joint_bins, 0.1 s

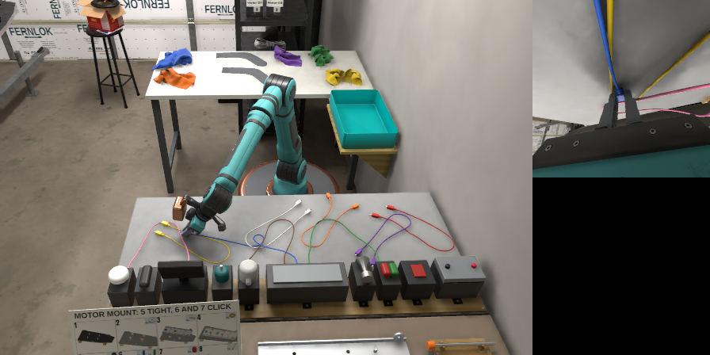R joints 20 15 96 -39 61 87, 751 -377 19, 1 -59 -81, 100 1 0, 13. Camera 1807 1 1209, -76 -6 -65, -9 100 1

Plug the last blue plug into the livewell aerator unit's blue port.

126 127 129 128 129 130 0
